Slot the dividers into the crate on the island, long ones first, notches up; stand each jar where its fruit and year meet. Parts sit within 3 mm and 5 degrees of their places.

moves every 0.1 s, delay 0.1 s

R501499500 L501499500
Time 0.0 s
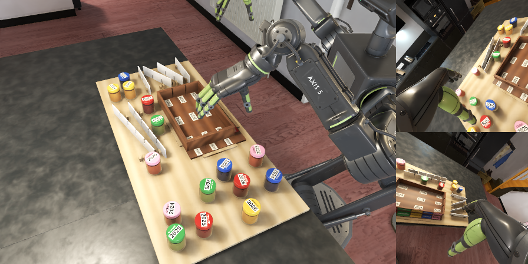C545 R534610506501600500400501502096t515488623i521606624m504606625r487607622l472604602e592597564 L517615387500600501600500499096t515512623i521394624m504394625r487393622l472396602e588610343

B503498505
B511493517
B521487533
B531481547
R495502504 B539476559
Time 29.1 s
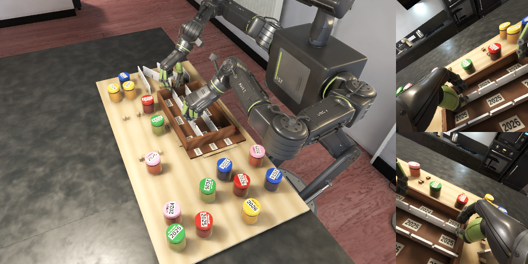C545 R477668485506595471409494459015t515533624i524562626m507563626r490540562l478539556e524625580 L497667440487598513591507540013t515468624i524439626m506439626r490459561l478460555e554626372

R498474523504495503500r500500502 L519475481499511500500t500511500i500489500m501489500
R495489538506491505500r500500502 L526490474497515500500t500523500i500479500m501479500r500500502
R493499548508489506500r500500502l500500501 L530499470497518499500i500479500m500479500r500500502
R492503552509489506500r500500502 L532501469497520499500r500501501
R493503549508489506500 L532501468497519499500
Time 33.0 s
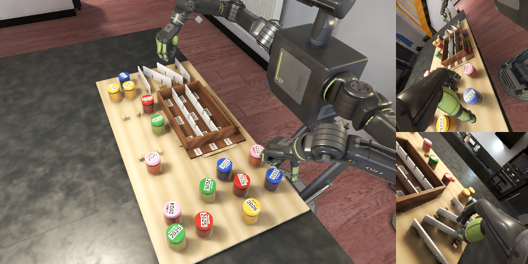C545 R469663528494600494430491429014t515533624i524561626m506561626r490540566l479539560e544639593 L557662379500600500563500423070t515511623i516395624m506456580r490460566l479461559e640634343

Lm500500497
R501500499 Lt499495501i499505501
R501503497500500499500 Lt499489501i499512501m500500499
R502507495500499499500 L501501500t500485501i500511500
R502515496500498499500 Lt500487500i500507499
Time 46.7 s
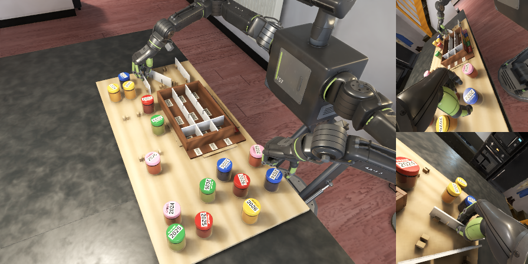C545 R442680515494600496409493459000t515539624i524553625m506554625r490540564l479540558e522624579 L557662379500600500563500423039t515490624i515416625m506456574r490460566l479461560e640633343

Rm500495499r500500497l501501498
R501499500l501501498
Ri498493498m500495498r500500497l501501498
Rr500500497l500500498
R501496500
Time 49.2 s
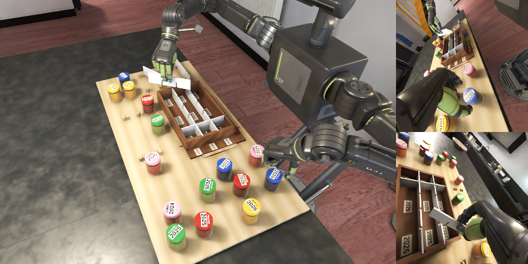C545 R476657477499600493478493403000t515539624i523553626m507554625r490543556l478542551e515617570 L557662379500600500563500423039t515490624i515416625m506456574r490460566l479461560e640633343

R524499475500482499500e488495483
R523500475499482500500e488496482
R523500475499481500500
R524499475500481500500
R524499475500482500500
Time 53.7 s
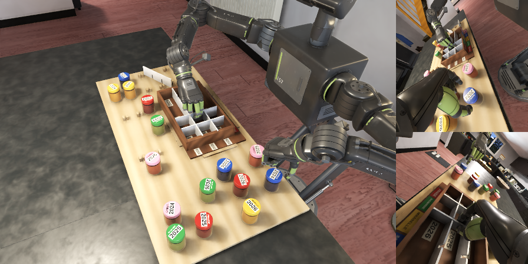C545 R500677452507599493537491408000t515538624i523553626m507554625r490543556l478542551e501623549 L557662379500600501563500423039t515490624i515416625m506456574r490460566l479461560e640633343

hold
Rt502508497i499496498m499497498
R501500501t501503499i500499499m500499499
Rt500499500i500501500m500501500
R500498501t500497500i500503500m500503500
R500492501t500495500i500505500m500505500
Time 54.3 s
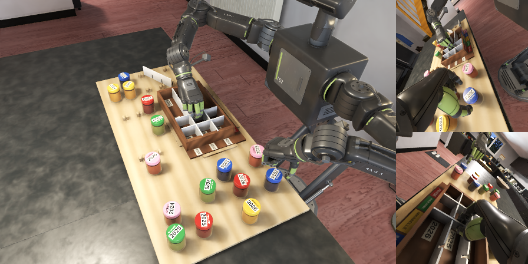C545 R500677452507600493537491408003t515537624i524554626m507555625r490543556l478542551e501623549 L557662378500600501563500423039t515490624i515416625m506456574r490460566l479461560e640633343

R501485501t500494500i500508500m500506500r500498504l500499501
R501475501t500497500i500506500l501498505e503488502
R501468503500501500500i500503500r500498507l500499504e504485502
R500466508500504500500r500500504l500499503e507486509
R498469515500507500500r500500504l500500502e510488516
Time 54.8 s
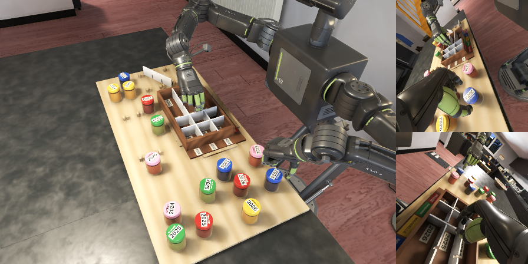C545 R499664453507600493535491407014t515532624i524561625m507561625r490541562l478540555e503617551 L557662378500600501563500423039t515490624i515416625m506456574r490460566l479461560e640634343

R496482525500512500500e515493527
R494494533500516500500r500500502l500500502
R494500536500518500500r500500502
R493501536501519500500l500500502
R493501536501519500500r500499501
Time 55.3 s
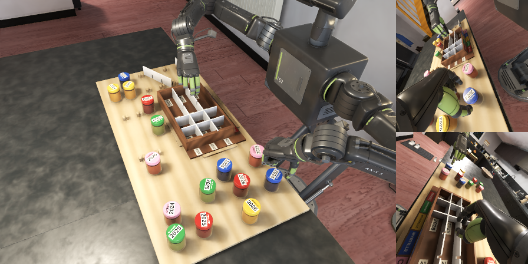C545 R496660469504600491507491401014t515532624i524561625m507561625r490541565l478540558e513618568 L557662379500600501563500423039t515490624i515416625m506456574r490460566l479461560e640633343

R494501535501519500500
R494501535501519501500
R494500536501518501500l501499501
R494500535500518500500
R493501535500519500500
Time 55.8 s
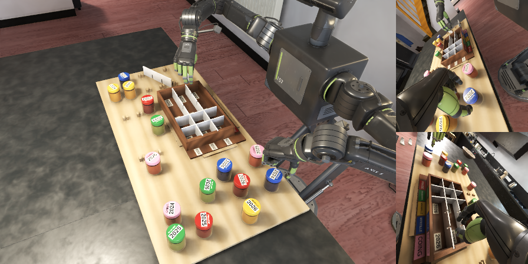C545 R493661488501600491472492404014t515532624i524561625m507561625r490540566l479539560e527626583 L557662379500600501563500423039t515490624i515416625m506456574r490460566l479461560e640633343

R493501535501518500500
R493501535501518500500
R494501534501518501500
R494501535501519501500
R494500535501519500500
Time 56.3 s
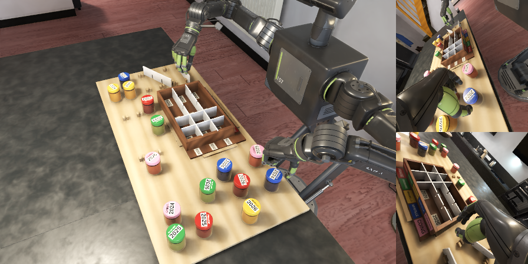C545 R489662506497600492441492420014t515532624i524561625m507561625r490540566l479539560e541636592 L557662379500600501563500423039t515490624i515416625m506456574r490460566l479461560e640633343

R493500534501519500500e520519507
R493501534501518500500
R493501534501518500500
R494501532501517500500
R494501529501516500500
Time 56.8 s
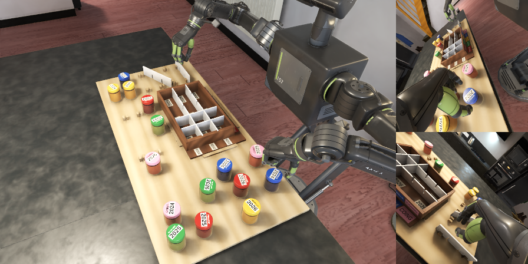C545 R485663525495600495418493444014t515532624i524561625m507561625r490540566l479539560e552645595 L557662379500600500563500423039t515490624i515416625m506456574r490460566l479461560e640634343

R495501525501514500500
R496500520500511501500
R498500513500507500500
R498499507501504500500
R499499503
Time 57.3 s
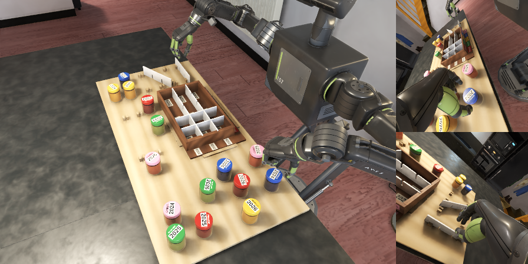C545 R484663534494600496409493459014t515532624i524561625m507561625r490540566l479539560e556647596 L557662379500600500563500423039t515490624i515416625m506456574r490460566l479461560e640634343

Re500504500
R500500499500500500500
hold
hold
R500502497
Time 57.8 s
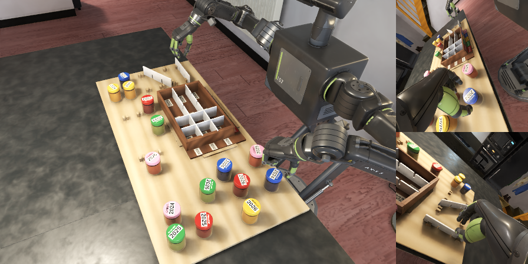C545 R484663534494600497409493460014t515532624i524561625m507561625r490540566l479539560e556648596 L557662379500600500563500423039t515490624i515416625m506456574r490460566l479461560e640633343

R500507495500499500500
R500516495
R500523497
R500526499
R500526500e510507501
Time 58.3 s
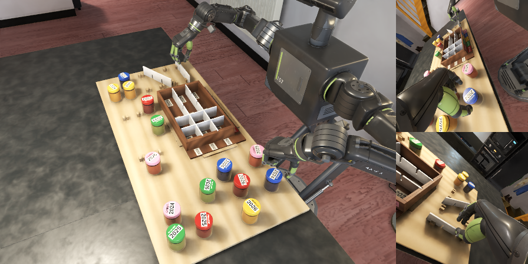C545 R484673532494600497409493459014t515532624i524561625m507561625r490540566l479539560e559649596 L557662379500600500563500423039t515490624i515416625m506456574r490460566l479461560e640633343

R500519500e508507501
R500512500t500504501i500495500m500496501
R500506500
R499502499t500504500i500494500m500495500
Rt500506500i500494500m500494500
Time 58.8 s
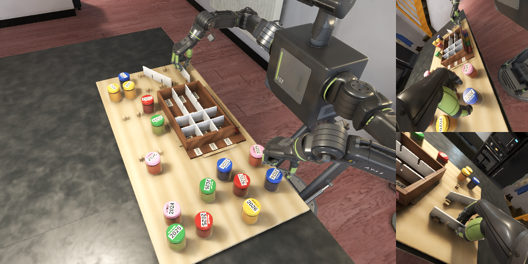C545 R484679532494600496409493459006t515536625i524557626m507557626r490540566l479539560e561650596 L557662379500600500563500423039t515490624i515416625m506456574r490460566l479461560e640633343

R500500500t500506500i500494500m500494500
Rm500495500
Rt500504498i499497498m499499498
R500499500t501509496i499496498m499497497r500501498l500500498
R500494500t502513494i498495497m499496496r500500497
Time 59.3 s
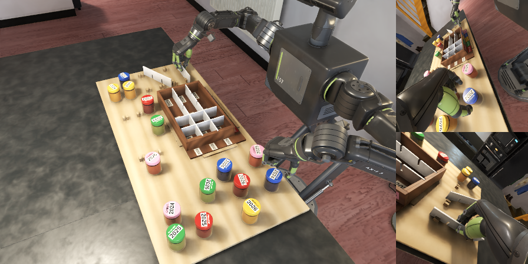C545 R484679532494600497409493459001t515538625i524553626m506554626r490540566l479539560e561650596 L557662379500600500563500423039t515490624i515416625m506456574r490460566l479461560e640633343

R500487500m500495498l501500497
R500476499t501512496i498494498r500500497
R500466499i499493498r500500497l501501497
R500459497499498500500
R501459494500496500500r500500497l500500498e482491498
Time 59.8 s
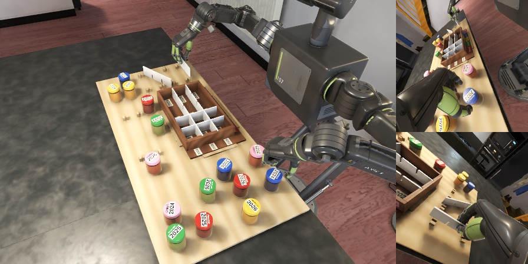C545 R484667532493600496409492459000t515539624i524553626m507554625r491540561l479539555e558648596 L557662379500600500563500423039t515490624i515416625m506456574r490460566l479461560e640633343

R502470486500491500500l500500498e479490495
R503484477500485500500r500500497l500500498
R504495473500482500500
R504499472500482500500t502512496r499501498l500501498
R504500472500482500500
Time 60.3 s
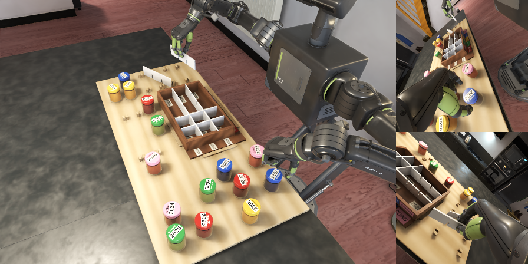C545 R485657521495600495423492436000t515539624i524553626m507554625r490540558l479540552e547641594 L557662379500600500563500423039t515490624i515416625m506456574r490460566l479461560e640633343

R504500472500481500500
R504499473499481500500r500501499l500501499
R504499473499482500500
R504500473500482500500
R504500472500482500500r500502499
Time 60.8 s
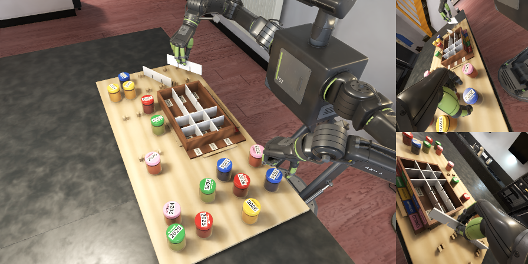C545 R487657506497600493449492414000t515539624i524553626m507554625r490542556l478541551e538634591 L557662379500600500563500423039t515490624i515416625m506456574r490460566l479461560e640633343

R504499472500482500500
R504499473499482500500
R504500473499482500500
R504499472500482500500e479481483
R504499472500481500500
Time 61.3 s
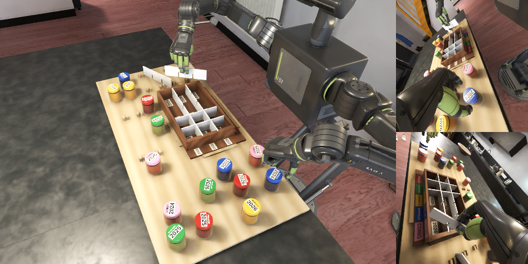C545 R489657493499600492478492403000t515539624i524553626m507554625r490543556l478541551e530627585 L557662379500600500563500423039t515490624i515416625m506456574r490460566l479461560e640633343

R504499473500482500500
R505500473499482500500
R505499473499482500500
R504499473500482500500
R504499473500482500500
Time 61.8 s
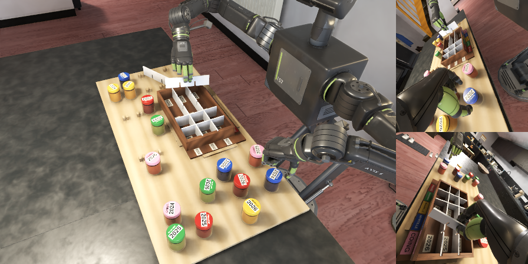C545 R491657476503600492515492401000t515539624i524553626m507554625r490543556l478541551e515618570 L557662379500600500563500423039t515490624i515416625m506456574r490460566l479461560e640634343

R505500474499483500500e481492472
R505501477499484500500
R504507483500488500500
R503513489500492500500
R501513495
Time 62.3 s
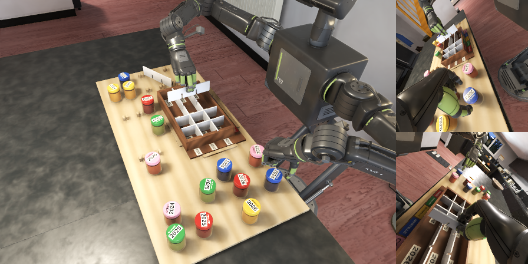C545 R493660465505600493540492409000t515539624i524553626m507554625r490543556l478541551e507617558 L557662378500600501563500423039t515490624i515416625m506456574r490460566l479461560e640634343

R501509500
R501505502
hold
hold
hold
R501499501499500501500
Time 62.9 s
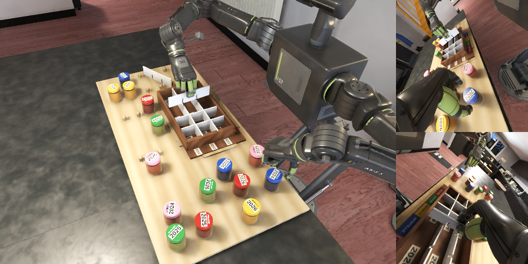C545 R493663465505600493540491409000t515539624i524553626m507554625r490543556l478541551e506618558 L557662379500600501563500423039t515490624i515416625m506456574r490460566l479461560e640634343

R501500501499501502500
R502501502498502502500
R503502502498503502500
R503502502498503502500
R502501502
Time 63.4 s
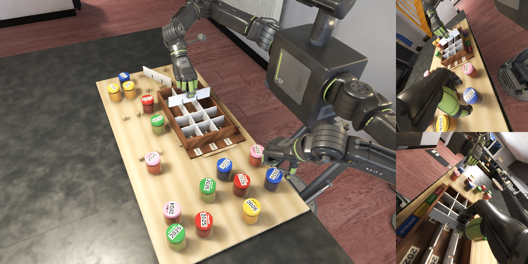C545 R494664465501599490537490408000t515539624i524553626m507554625r490543556l478541551e508619561 L557662379500600501563500423039t515490624i515416625m506456574r490460566l479461560e640634343

R501502501499501501500
R501504501
R501504501
R502502501500500499500
R501502501501500498500
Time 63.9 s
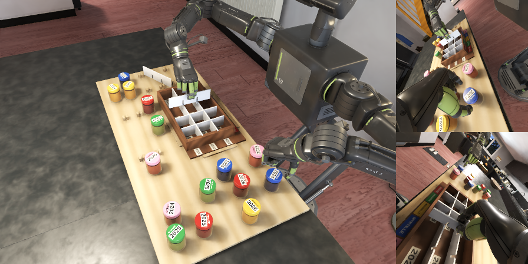C545 R494666465500599489536490407000t515539624i524553626m507554625r490543556l478541551e508619561 L557662379500600501563500423039t515490624i515416625m506456574r490460566l479461560e640634343

R500503500502500497500
R499506500501500497500
R499507500501500498500e498500497
R500508501e499499498
R501508501
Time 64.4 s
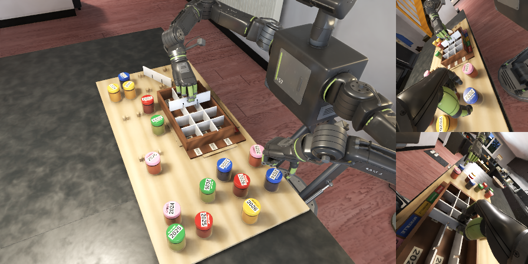C545 R494670465505600491536490407000t515539624i524553626m507554625r490543556l478541551e507620560 L557662379500600501563500423039t515490624i515416625m506456574r490460566l479461560e640634343

R501507501
R501506501
R501508501
R501510501
R500509501t503512496i498493497m499494497
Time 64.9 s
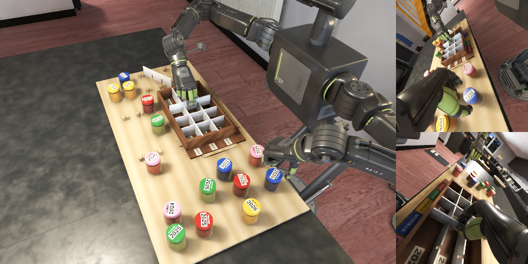C545 R494675465505600491536490407000t515539624i524553626m507554625r490543556l478541551e506622560 L557662379500600501563500423039t515490624i515416625m506456574r490460566l479461560e640634343

R500507501
R501505501
R501503501
hold
hold
Rt501506498i499497499m500497499
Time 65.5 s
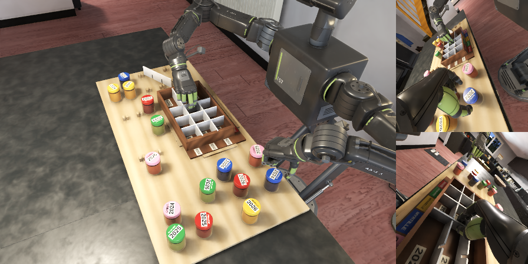C545 R494677465505600491536490407000t515538624i524553625m506554625r490543556l478541551e506623560 L557662379500600501563500423039t515490624i515416625m506456574r490460566l479461560e640634343

Rt501500500i500499500m500499500
R501499501t500498500i500502500m500502500
R501497501t500496500i500504500m500504500
R501492501t500495500i501508500m500507500r500499502l500499501
R500484501i500507500r500496503l500498505
R501474501t500498500r500499505e502489500
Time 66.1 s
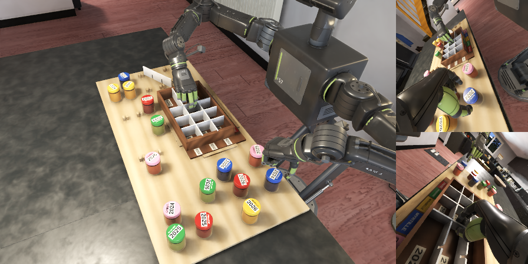C545 R494674465505600492536490407012t515533625i525560626m506560625r490542557l478540552e506622560 L557662379500600501563500423039t515490624i515416625m506456574r490460566l479461560e640634343

R500466502i499501500m500501500r500499504e503486500
R496466509500504499500r500500506e507487506
R490472518500509499500r500499505l501500502
R482484528500514500500r500500504
R477495535500518500500
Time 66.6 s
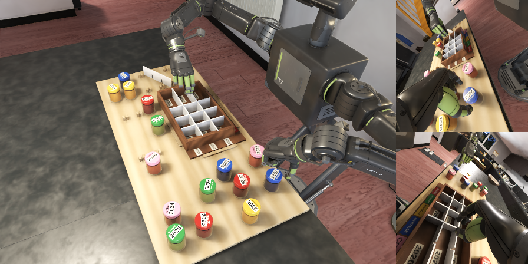C545 R490660470505599491527490404014t515532624i524561626m506561625r490540565l479539557e509617563 L557662378500600501563500423039t515490624i515416625m506456574r490460566l479461560e640634343

R476501538500520500500l500500502
R476502538501520500500
R476502537501519500500l500500502
R476502536501519500500e518507519
R476502536501519501500e517505516
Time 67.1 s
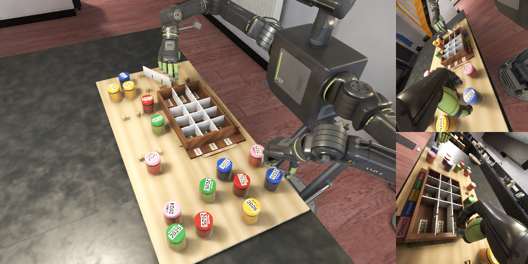C545 R477661490502600491492491401014t515532624i524561626m506561625r490541566l479539559e519623576 L557662379500600501563500423039t515490624i515416625m506456574r490460566l479461560e640634343

R475501536501520501500
R476501537500520500500
R476501537500519500500
R477502535501518500500
R478502532501518500500
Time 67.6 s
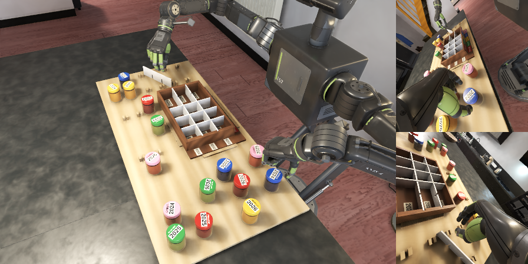C545 R464662509498600491457491410014t515532624i524561626m506561625r490541566l479539560e528627584 L557662379500600500563500423039t515490624i515416625m506456574r490460566l479461560e640634343

R482501527501515501500
R486500522501512501500
R491500514500508500500
R494500509500505500500
hold
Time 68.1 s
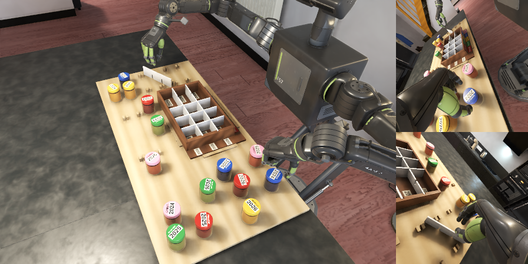C545 R456664521496600493437492422014t515532624i524561626m506561625r490541566l479539560e531630586 L557662379500600500563500423039t515490624i515416625m506456574r490460566l479461560e640634343

hold
hold
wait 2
R501499498
hold
hold
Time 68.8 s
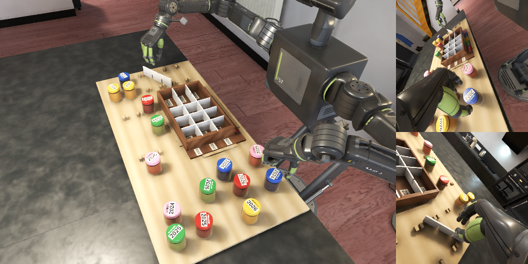C545 R455664521496600493437492422014t515532624i524561626m506561625r490541566l479539560e531630586 L557662379500600500563500423039t515490624i515416625m506456574r490460566l479461560e640634343

hold
R502503499500499500500
R503508499500498500500
R502515499
R501522499
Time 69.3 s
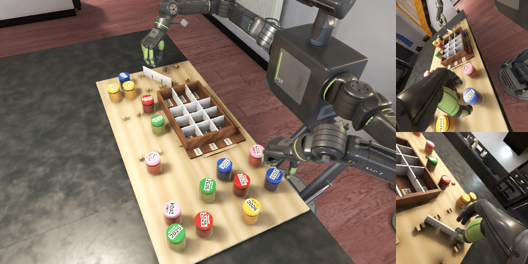C545 R456667521496600493439492421014t515532624i524561626m506561625r490541566l479539560e531630587 L557662379500600500563500423039t515490624i515416625m506456574r490460566l479461560e640634343

R501526500
R501525500
R501518500
R500511500t500505500i500494500m500495500
R500506500
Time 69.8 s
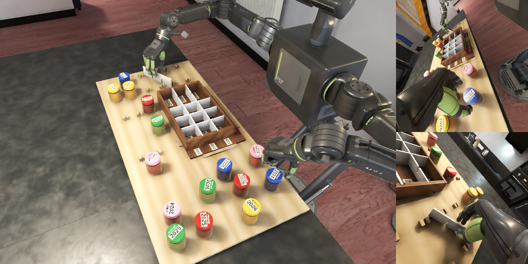C545 R456678521496600493439492421013t515533624i524561626m506561625r490541566l479539560e532632587 L557662379500600500563500423039t515490624i515416625m506456574r490460566l479461560e640634343

Rt500505500i500494500m500495500
Rt500505500i500494500m500494500
R501499500t500505500m500495500
Rt500502499i499498499m500499499
Rt501507497i499497498m500499498r500500499l500500499
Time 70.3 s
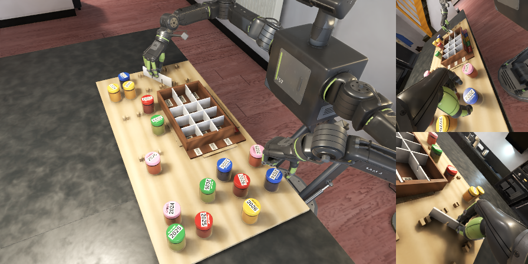C545 R456679521496600493439492421001t515537625i524553626m506554626r490541566l479539560e532632587 L557662379500600500563500423039t515490624i515416625m506456574r490460566l479461560e640634343

Rt501511495i498495497m500497497r500500497l500500497
Rt501512496m500495498l501500497
R501496500i499494498m499494498r500500497
R501490500i499494498r500500497l501501498
R501479500l501500498
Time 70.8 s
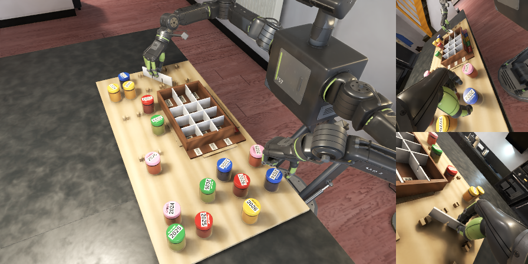C545 R456678521496600493439492421000t515539624i524553626m506554625r490540562l479539557e532632587 L557662379500600500563500423039t515490624i515416625m506456574r490460566l479461560e640634343

R501468500m500495497r500500497l500500498
R502460498501498500500t502511496r500500497l500500498
R504455495501496500500e495487495
R508463489500492500500r499501497l500501498
R514479481500487500500
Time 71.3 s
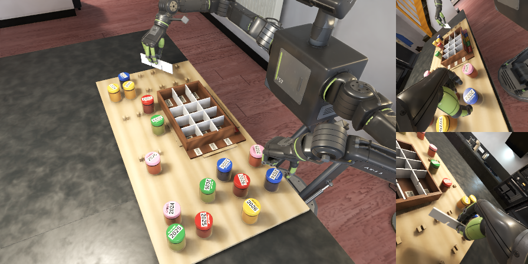C545 R457660519496600493442492419000t515539624i524553626m507554625r491540558l479540553e531629586 L557662379500600500563500423039t515490624i515416625m506456574r490460566l479461560e640634343

R519494476500482500500
R520498474500481500500r500501499l500501499
R520500474500481500500
R520500474500481500500
R520499474500481499500r500502499
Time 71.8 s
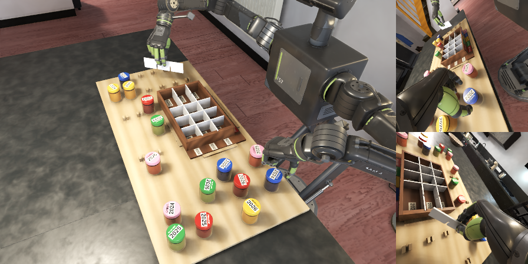C545 R468657505499600493475492404000t515539624i524553626m507554625r490542556l478542551e525625582 L557662379500600500563500423039t515490624i515416625m506456574r490460566l479461560e640634343

R519499474500481499500e488489488
R519499474500481500500
R520499474500481500500
R520500474500481500500
R520499474499481500500
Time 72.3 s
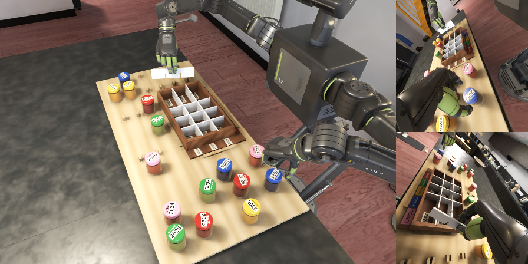C545 R478657491502600493510493401000t515539624i524553626m507554625r490543556l478542551e518620575 L557662379500600500563500423039t515490624i515416625m506456574r490460566l479461560e640634343

R519500475499482500500
R518500477500483500500
R516503480500485499500
R513510485500488499500e491498488
R507514492500493500500e495501494
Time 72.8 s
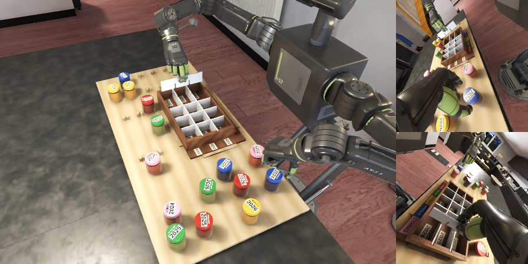C545 R487659479505600494539492408000t515539624i524553626m507554625r490543556l478542551e511618566 L557662378500600500563500423039t515490624i515416625m506456574r490460566l479461560e640634343

R503512497e498502498
R501507500
R501502501
hold
hold
hold
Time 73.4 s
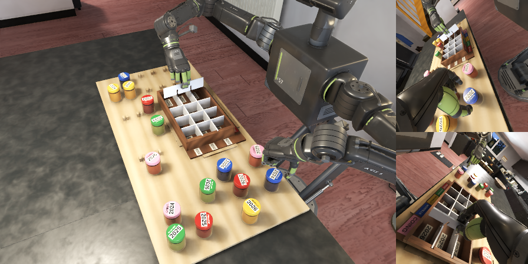C545 R487663478505600494541492409000t515539624i524553626m507554625r490543556l478542551e511619565 L557662379500600501563500423039t515490624i515416625m506456574r490460566l479461560e640634343

hold
R501499502
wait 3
R501500501499501501500
R501501501
R501502501498502502500
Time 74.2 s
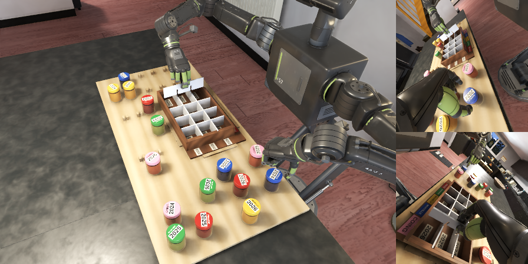C545 R488663478504600493540492409000t515539624i524553626m507554625r490543556l478542551e511620566 L557662379500600501563500423039t515490624i515416625m506456574r490460566l479461560e640634343

R501502501498503503500
R501502501498503503500
R502501500499502502500
R501503501
R501504501
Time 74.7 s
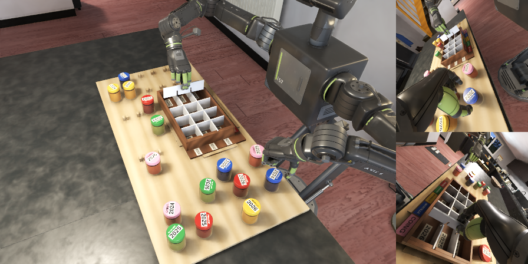C545 R488665478499600491537491407000t515539624i524553626m507554625r490543556l478542551e513621568 L557662379500600500563500423039t515490624i515416625m506456574r490460566l479461560e640634343

R502504501
R502502501
R501502501501500498500
R500504500501500497500
R499506500501500497500
